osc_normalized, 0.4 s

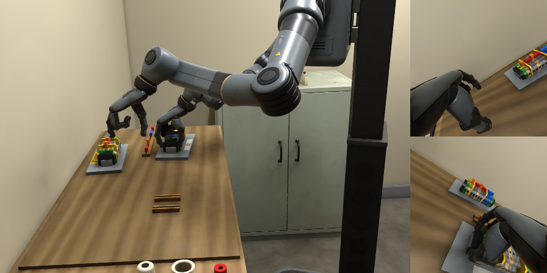R 510 147 56, 0 2 -100, 99 13 1, 30, tips 16 13 123, 26 74 125, 6 45 64, -14 43 57. L 515 397 174, 1 0 -100, -87 -49 -1, 46, tips 16 -3 123, 27 -89 125, 6 -44 74, -13 -40 66. Base. Camera -106 1371 546, 35 -88 -33, -93 -35 -5

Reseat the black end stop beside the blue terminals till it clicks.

[0.001, -0.001, 0.017, 0.000, 0.000, 0.000, 0.69, -0.015, -0.036, 0.016, 0.003, 0.034, 0.024, 0.000, 0.000, 0.000, 0.000, 0.000, 0.000, 0.000, 0.000, 0.000, 0.000, 0.000, 0.000, 0.03, 0.000, 0.000, 0.000, 0.000, 0.000, 0.000, 0.000, 0.000, 0.000, 0.000, 0.000, 0.000, 0.000, 0.000, 0.000]
